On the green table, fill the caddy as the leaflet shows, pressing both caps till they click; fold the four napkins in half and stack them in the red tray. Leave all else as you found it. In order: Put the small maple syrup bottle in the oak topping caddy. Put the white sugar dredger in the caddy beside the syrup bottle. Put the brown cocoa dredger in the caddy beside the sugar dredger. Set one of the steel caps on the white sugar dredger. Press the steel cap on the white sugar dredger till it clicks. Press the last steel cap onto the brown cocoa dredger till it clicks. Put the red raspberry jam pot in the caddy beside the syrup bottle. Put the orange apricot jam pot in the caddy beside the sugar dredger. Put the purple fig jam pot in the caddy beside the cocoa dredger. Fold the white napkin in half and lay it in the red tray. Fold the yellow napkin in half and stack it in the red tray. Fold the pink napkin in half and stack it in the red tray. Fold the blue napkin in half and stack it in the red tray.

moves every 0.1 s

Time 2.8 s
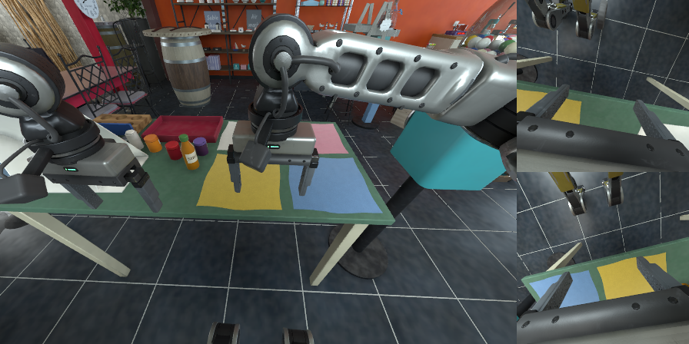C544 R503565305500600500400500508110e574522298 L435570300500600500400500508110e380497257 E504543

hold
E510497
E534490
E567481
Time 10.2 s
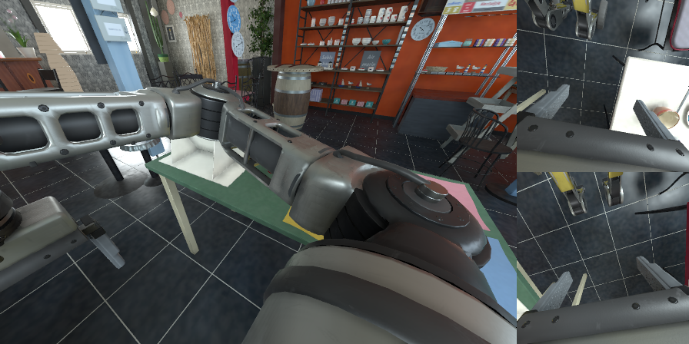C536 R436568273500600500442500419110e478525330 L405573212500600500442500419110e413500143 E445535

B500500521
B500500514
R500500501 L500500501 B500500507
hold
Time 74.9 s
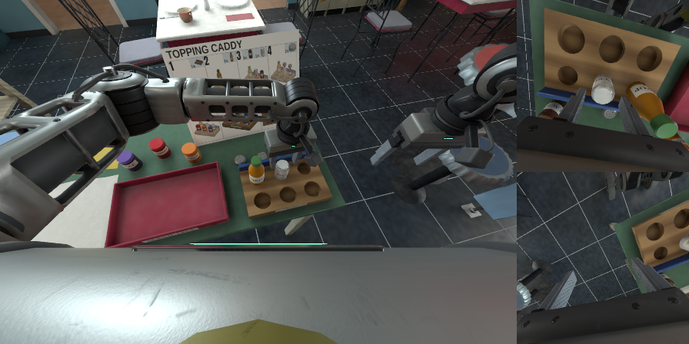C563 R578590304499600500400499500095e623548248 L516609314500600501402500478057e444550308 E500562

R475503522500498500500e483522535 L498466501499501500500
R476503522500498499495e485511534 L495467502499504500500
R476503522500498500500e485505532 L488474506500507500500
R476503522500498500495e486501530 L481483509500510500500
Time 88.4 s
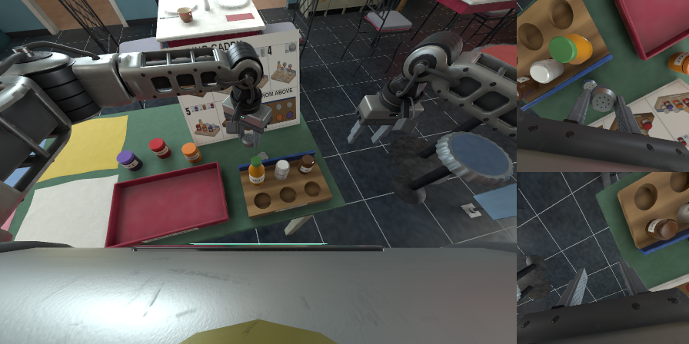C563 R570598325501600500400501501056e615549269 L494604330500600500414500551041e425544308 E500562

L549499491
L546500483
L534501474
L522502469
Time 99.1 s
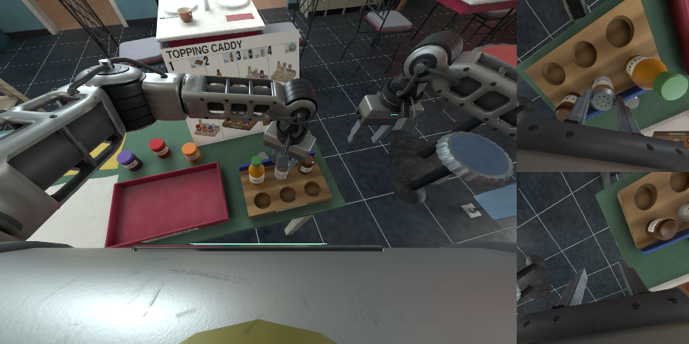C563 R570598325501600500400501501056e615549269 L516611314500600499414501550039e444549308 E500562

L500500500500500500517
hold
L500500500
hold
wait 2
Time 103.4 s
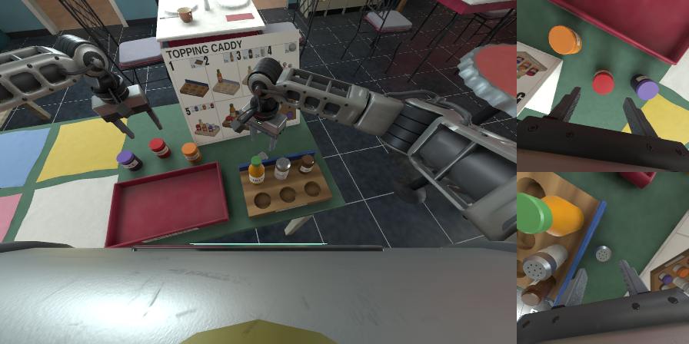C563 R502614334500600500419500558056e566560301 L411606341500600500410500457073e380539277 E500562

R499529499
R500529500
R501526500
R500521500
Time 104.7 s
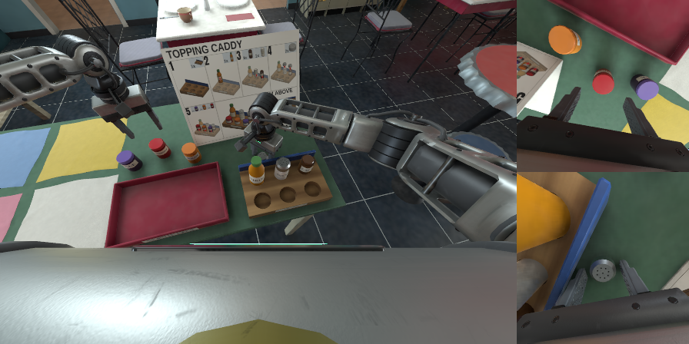C563 R501632334500600500419500558048e563566298 L411606341500600500410500457073e380539277 E500562

R500500500500500500460
R500500500500500500490
R500500500500500500490
R500500500500500500490
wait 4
R500493500e501501499
R500485500
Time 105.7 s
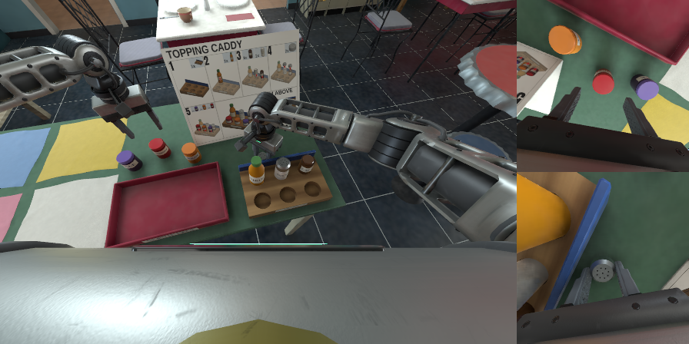C563 R501632334500600500419500558041e563566298 L411606341500600500410500457073e380539277 E500562

R501477500
R500469500
R500461500
R501456500
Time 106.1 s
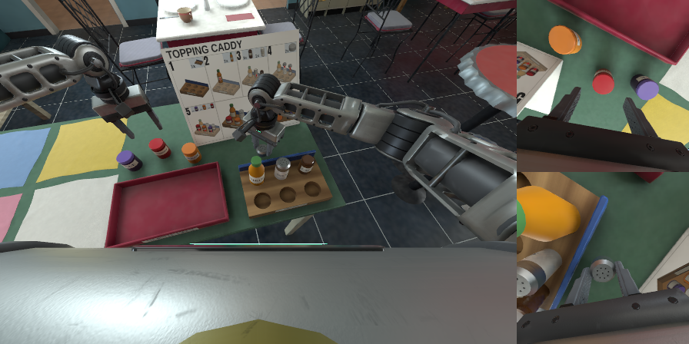C563 R501618334500600500419500558041e566562300 L411606341500600500410500457073e380539277 E500562

R509457496
R518463492499498499500
R530478487499493500500
R540492483500489500500
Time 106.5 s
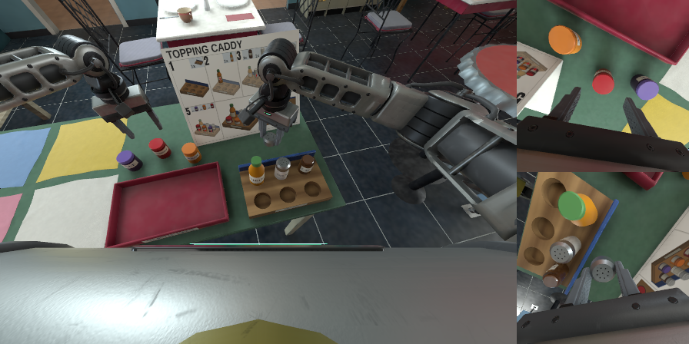C563 R507603331500600500417500556041e574556301 L411606341500600500410500457073e380539277 E500562

R545499481500487500500e544501481
R544500481499487500500
R540501483499488499500
R534502485500489499500
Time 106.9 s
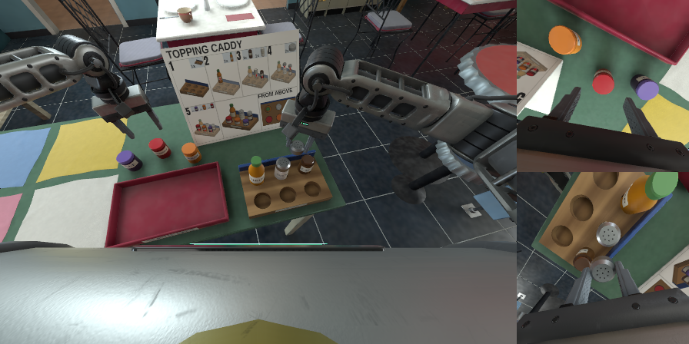C563 R527603322500600500407500537041e592555292 L411606341500600500410500457073e380539277 E500562

R526507489500492500500
R517512493499494500500
R509514497499496500500
R503513499500497500500
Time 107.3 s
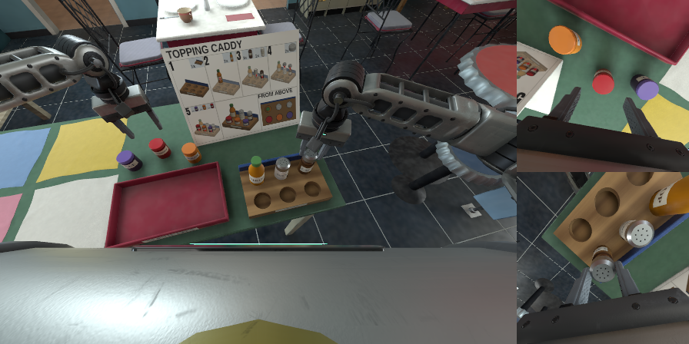C563 R535607319500600500404500528041e600555286 L411606341500600500410500457073e380539277 E500562

R500508500
hold
hold
hold
R500501500
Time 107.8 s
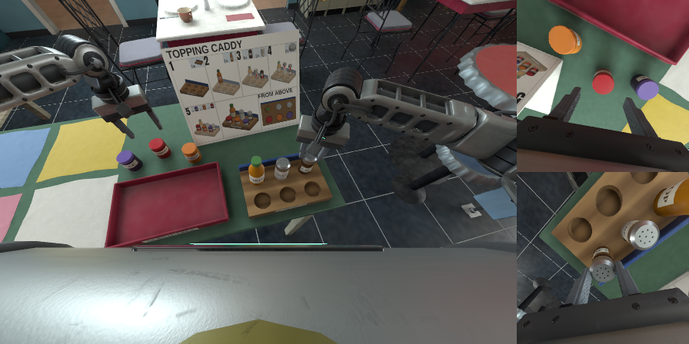C563 R536609319500600500404500527041e600555286 L411606341500600500410500457073e380539277 E500562

R500502500
R500504501
R500505501
R500504500
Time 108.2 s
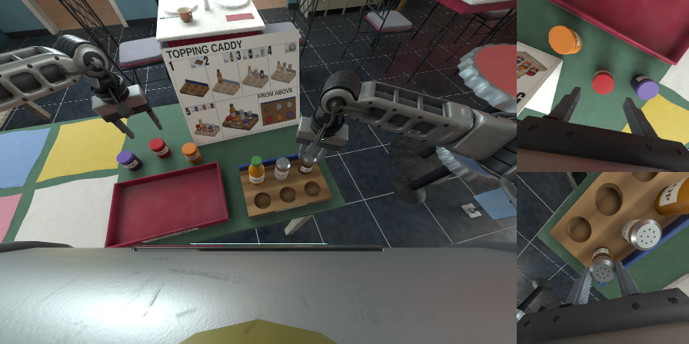C563 R536611319500600500404500527041e599556286 L411606341500600500410500457073e380539277 E500562

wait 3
R500501500
R500504500
R500507500
R500510499
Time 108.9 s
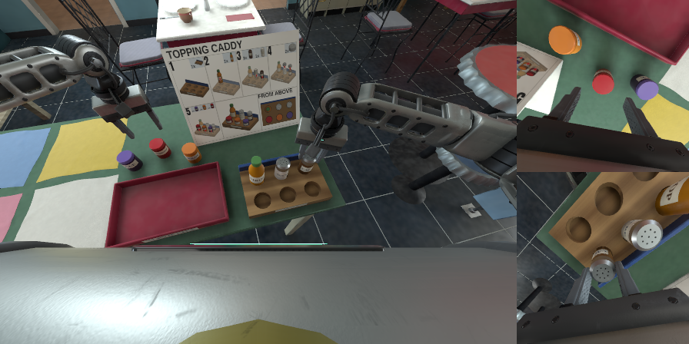C563 R536611319500600500404500527041e599556286 L411606341500600500410500457073e380539278 E500562

R500512499
R500515499
R500515499
R500514499
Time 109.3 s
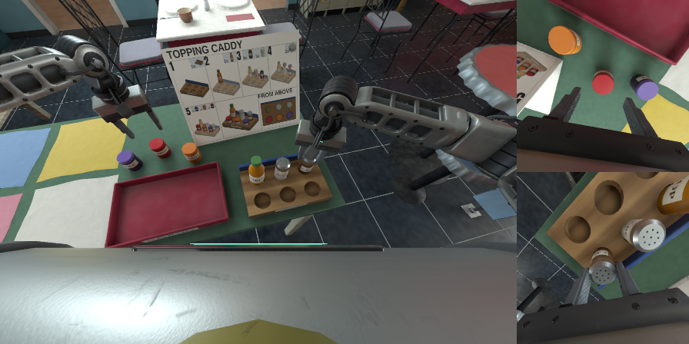C563 R536613320500600501404500527041e599557286 L411606341500600500410500457073e380539278 E500562

R500514499
R500515499
R500517499
R500518499
hold
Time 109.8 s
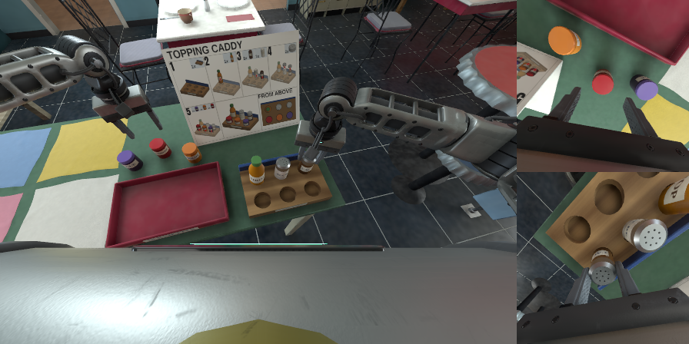C562 R536613320500600501404500527041e599557286 L411606341500600500410500457073e380539278 E500562

R500519499
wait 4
R500515499
R500511499
R500506499
R500502499
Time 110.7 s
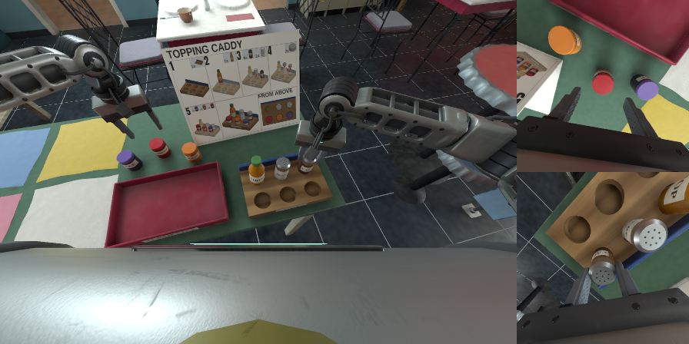C563 R536613319500600501404500527041e599557285 L411606341500600500410500457073e380539277 E500562

R499498499
R499495499
R500495500
hold
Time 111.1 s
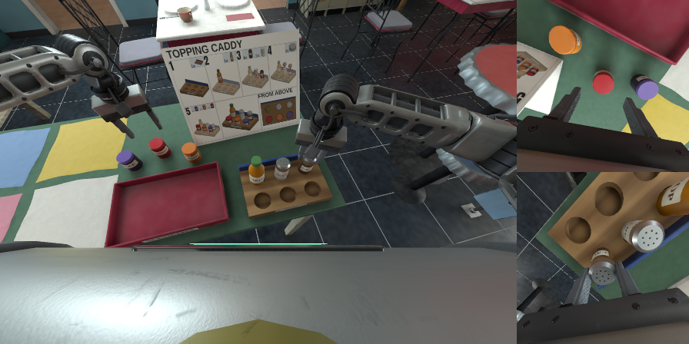C563 R535612319500600500404500527041e599556285 L411605341500600500410500457073e380538277 E500562

hold
hold
R499502500
R499503500
R500503500
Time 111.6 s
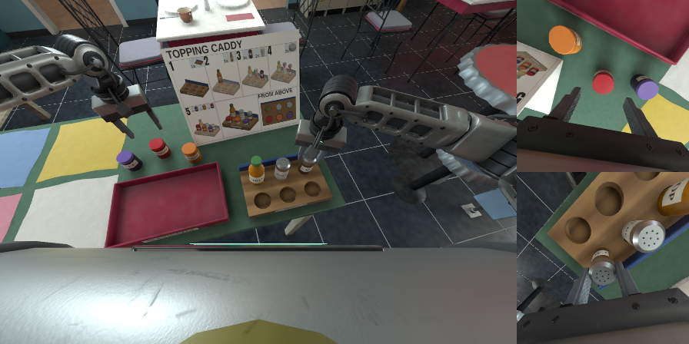C563 R535612319500600500404500527041e599557285 L411605341500600500410500457073e380538277 E500562

hold
hold
hold
R500500500500500500517
hold
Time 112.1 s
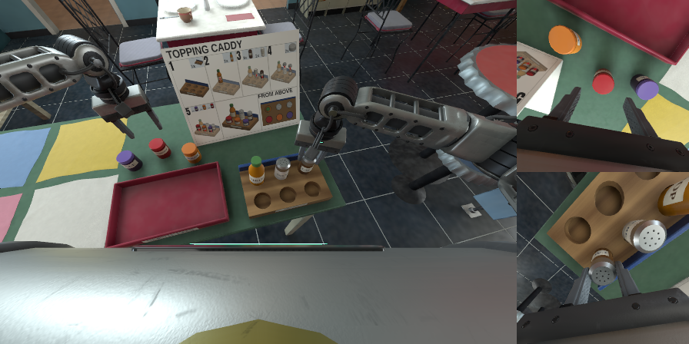C563 R536613319500600500404500527041e599557285 L411606341500600500410500457073e380539277 E500562

hold
hold
hold
hold
R500494500 L500502500
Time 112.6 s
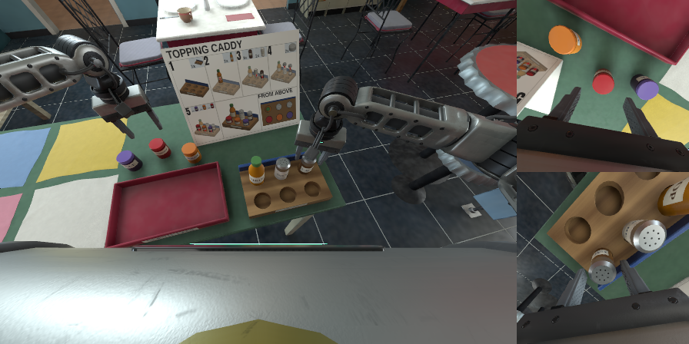C563 R536613319500600500404500527058e599557285 L411606341500600500410500457073e380539277 E500562

R500487500 L500504500
R500479500 L500506500
R503474500 L500507500
R514472500 L500510500
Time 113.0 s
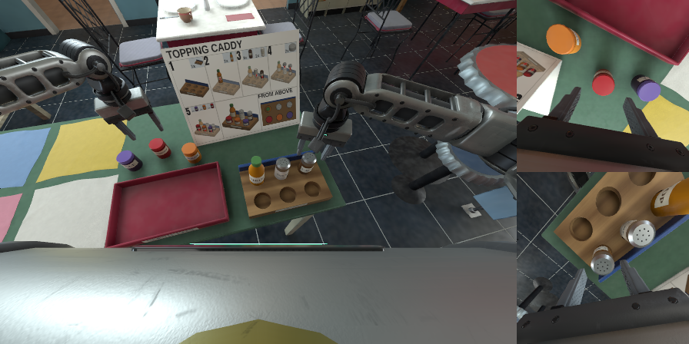C563 R536605319500600500404500527058e600554286 L411608341500600500410500457073e380539277 E500562

R526475500 L500512500
R536484500500498500500 L500513499
R541493499500496500500 L500514500
R543497499500494500500 L500516500
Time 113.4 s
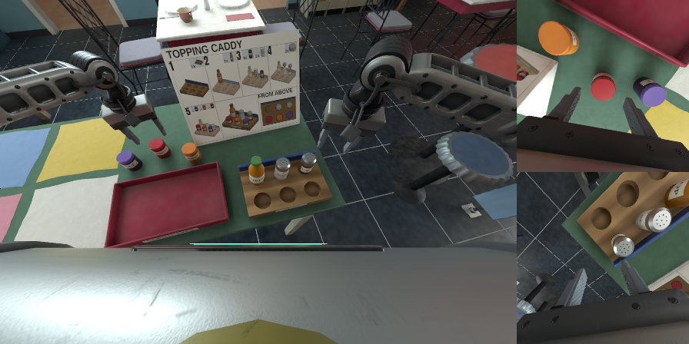C563 R550597319500600500403500524058e610547278 L411613341500600500410500457073e381541278 E500562

R544497499500493500500 L500516500
R544497499500492500500 L500514500
R544497499500492499500 L500512499
R544497499500492500500 L500511499
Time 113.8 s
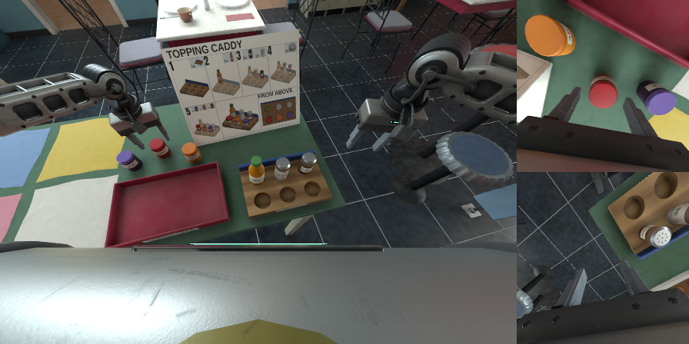C563 R569596318500600500401500513058e619541266 L411620341500600500410500457073e382544278 E500562

R543497500500492500500 L500510500
R538498500500494500500 L500508500
R531498499500495499500 L500507500
R523499499 L500505500
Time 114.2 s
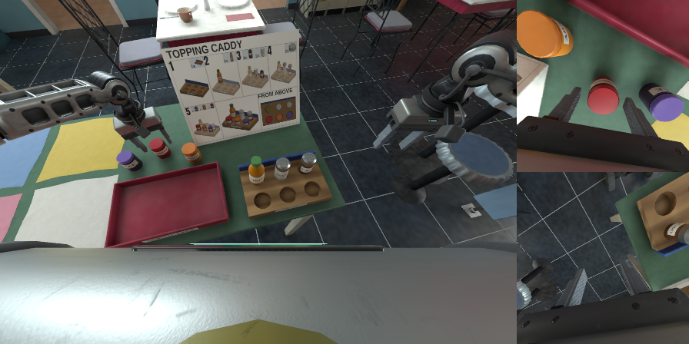C563 R586595318500600500400500503058e623537256 L411623341500600500410500457073e383545279 E500562

R516499500500498500500 L500503500
R509499500 L500502500
hold
hold
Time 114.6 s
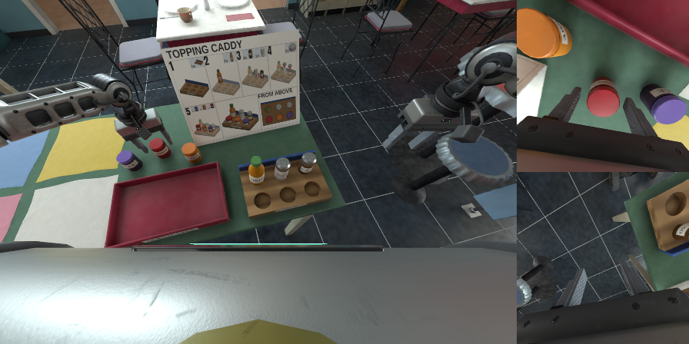C563 R590594317500600500400500501058e624535254 L411624341500600500410500457073e383546279 E500562

hold
L500500500500500500494
hold
L500500500500500500494
hold
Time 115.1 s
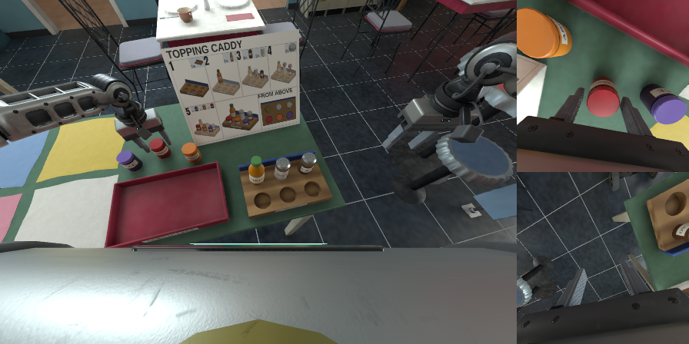C563 R590594317500600500400500501058e624535254 L411624341500600500410500457062e383546279 E500562

L500500500500500500494
hold
L500500500500500500494
hold
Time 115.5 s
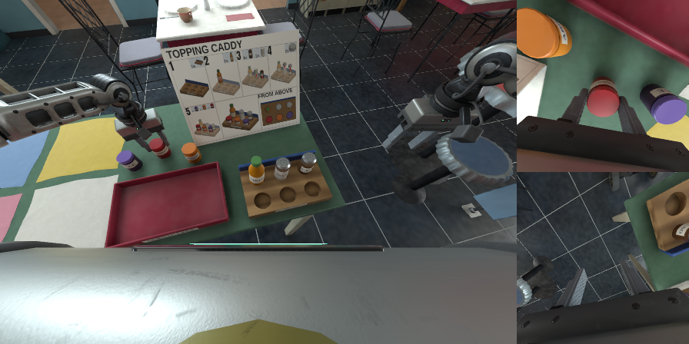C563 R590594317500600500400500501058e624536254 L411624341500600500410500457050e383546279 E500562

L500500500500500500494
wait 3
L500500500500500500494
hold
hold
L500492500
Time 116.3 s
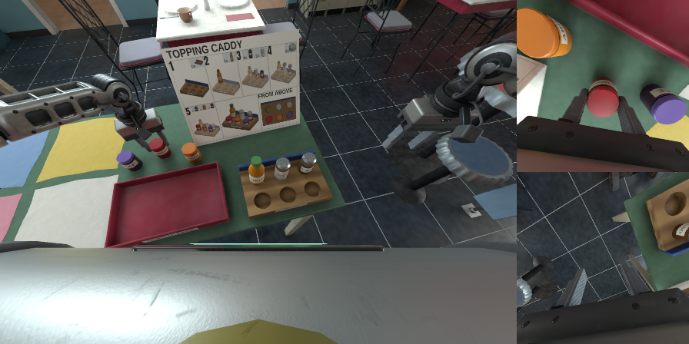C563 R590594317500600500400500501058e624535254 L411624340500600500410500457049e383546279 E500562

L500484500500501500500
L500474501
L501467499500501500500
L508462493500502499500
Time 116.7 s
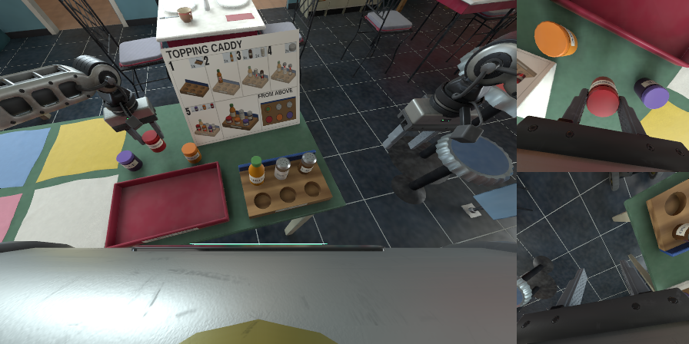C563 R590594317500600500400500501058e624535254 L412612340500600500409500459049e381542277 E500562

L516464486500502499500
L527477476500502500500
L535491469500502500500
L538499466500503500500
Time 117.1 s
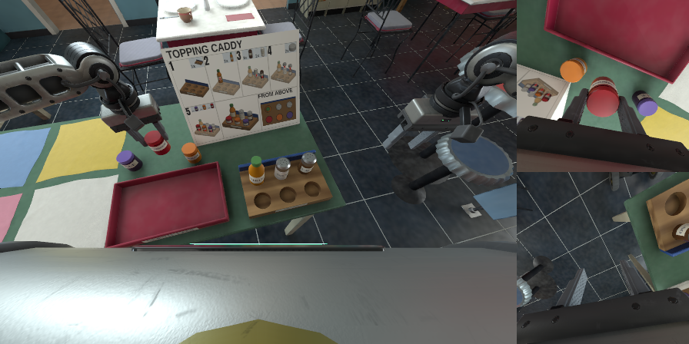C563 R590594317500600500400500501058e624535254 L422604331500600500408500462049e378539274 E500562

L539500466500503500500
L539500466499503500500e503501505
L539500465499503500500
L539499466500503500500
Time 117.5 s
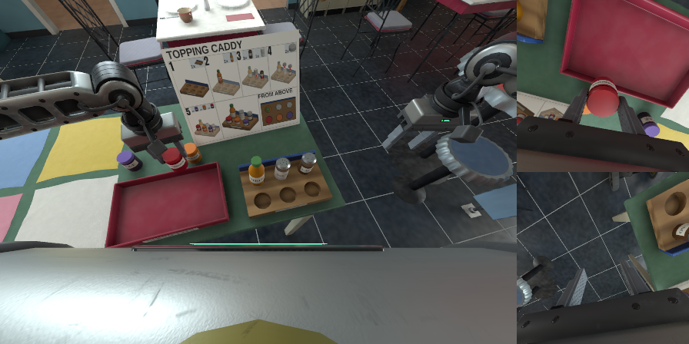C563 R590594317500600500400500501058e624536254 L441604314500600500406500466049e379540276 E500562

L539500466500503499500
L540500466499503499500
L541500468499503500500
L543500472500503500500
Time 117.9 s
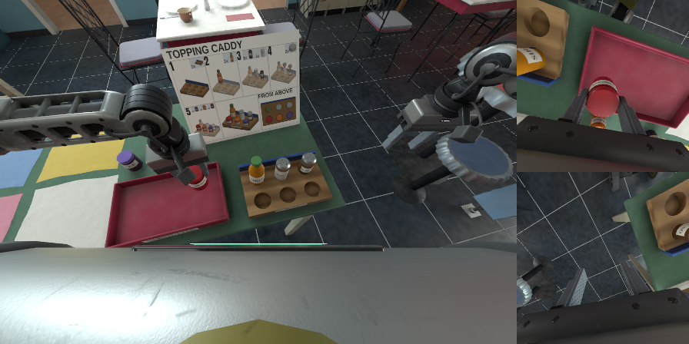C563 R590594317500600500400500501058e624536254 L458604300500600500404500471049e386545284 E500562

L545501476500503500500
L548502481500503500500e543514533
L550502488500502499500
L551502494500502499500
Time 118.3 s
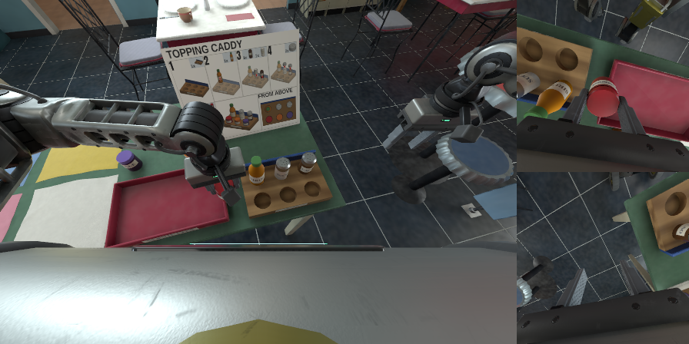C563 R590594317500600500400500501058e624536254 L479605292500600500403500474049e404551297 E500562

L550503496500502500500
L546503498500502500500
L539505499500502499500
L527511500500502499500
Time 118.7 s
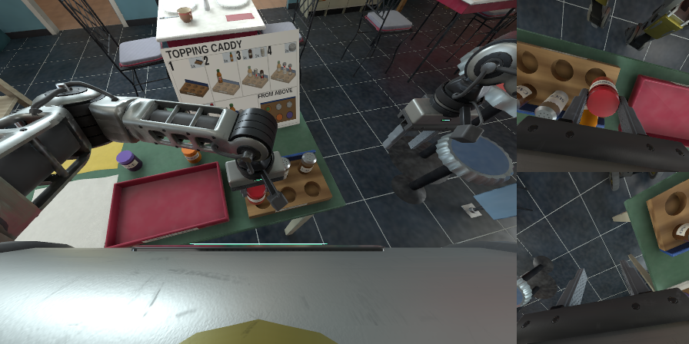C563 R590594317500600500400500501058e624535254 L496607291500600500403500477049e425555304 E500562

L516517500
L506517500
L502513500
L499507500
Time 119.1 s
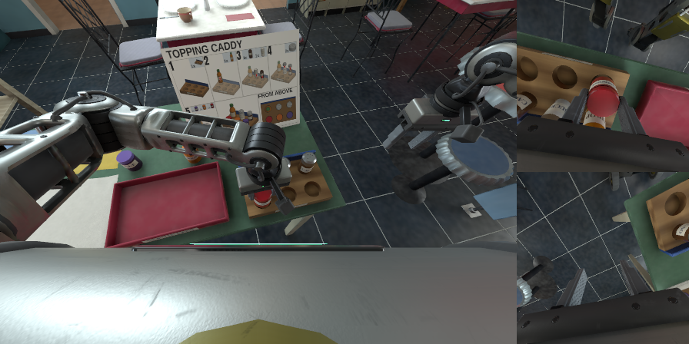C563 R590594317500600500400500501058e624535254 L500614291500600500403500478049e429558303 E500562

L500502500
L500500500
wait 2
L501501500
L501504500
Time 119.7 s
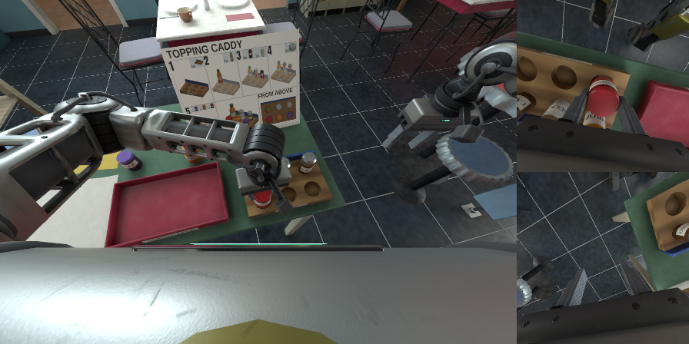C563 R590594317500600500400500501058e624535254 L500615292500600500403500478049e429558303 E500562

L501505500
L500505500
L500505500
L500505500
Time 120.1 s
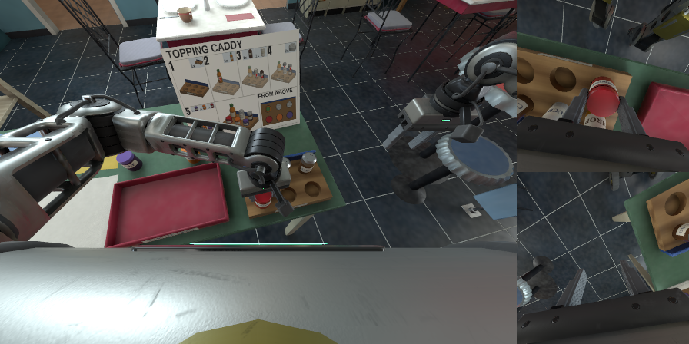C563 R590594317500600500400500501058e624535254 L501617291500600500402500478049e429559303 E500562

L500504500
L500504500
L500505500
L500505500
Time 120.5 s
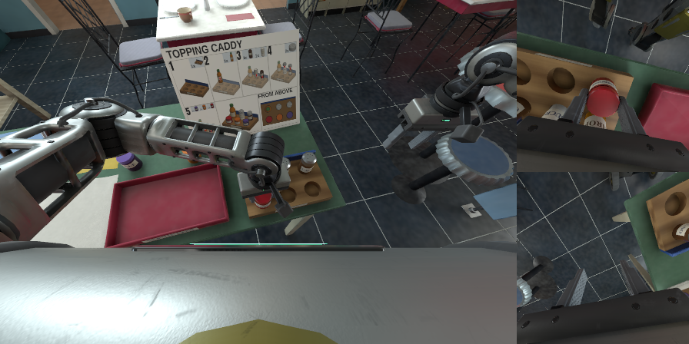C563 R590594317500600500400500501058e624535254 L501619291500600500402500478049e429560302 E500562

L500505500
L500505500
L500505500
L500504500
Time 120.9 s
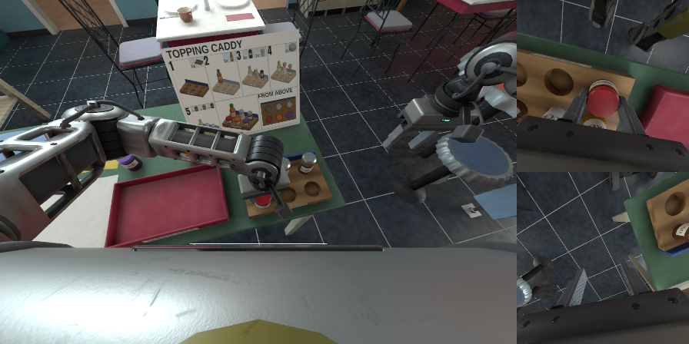C563 R590594317500600500400500501058e624535254 L501621292500600500402500478049e429561302 E500562

hold
L500500500
hold
hold
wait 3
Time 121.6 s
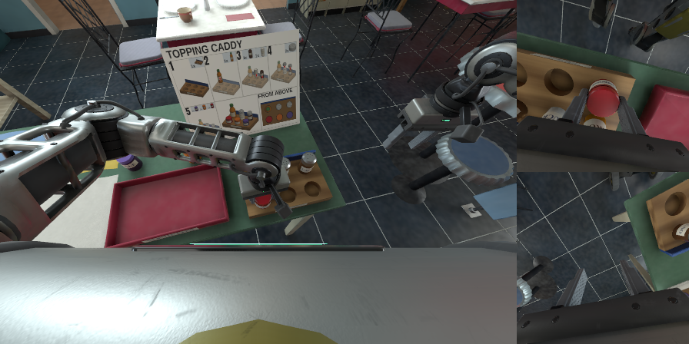C563 R590594317500600500400500501058e624535254 L501621291500600500402500478049e429561302 E500562

L500500500500500500514
hold
hold
hold
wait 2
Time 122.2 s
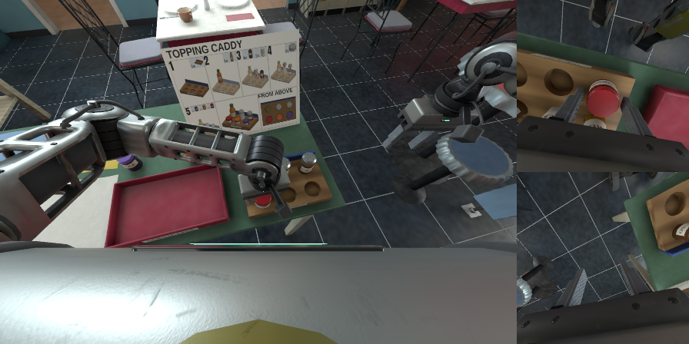C563 R590594317500600500400500501058e624535254 L501621291500600500402500478063e429561302 E500562

L500493500
L500485500
L499476500
L495470500
